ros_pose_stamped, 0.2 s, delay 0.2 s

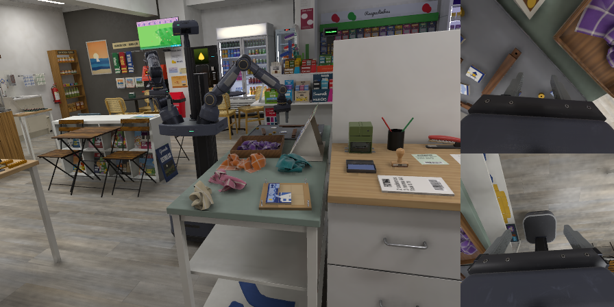R 446 4 306, 0 0 -100, 0 -100 0, 110. L -14 678 123, 0 0 -100, 65 -76 0, 57. Base. Camera 2184 1062 576, -90 -32 -28, -32 95 -8
right_pose: {position: {x: 0.4456, y: 0.0044, z: 0.3057}, orientation: {x: 1.000, y: 0.000, z: -0.001, w: 0.001}}
right_gripper: {position: 0.1100}
left_pose: {position: {x: -0.0144, y: 0.6780, z: 0.1230}, orientation: {x: -0.937, y: -0.349, z: 0.000, w: 0.001}}
left_gripper: {position: 0.0569}
base: {forward: 0.0000, left: 0.0000, turn_left: 0.000}

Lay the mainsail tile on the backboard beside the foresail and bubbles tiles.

right_pose: {position: {x: 0.4456, y: 0.0045, z: 0.3057}, orientation: {x: 1.000, y: 0.000, z: -0.001, w: 0.001}}
left_pose: {position: {x: -0.1099, y: 0.6634, z: 0.0908}, orientation: {x: -0.775, y: -0.633, z: -0.002, w: 0.002}}
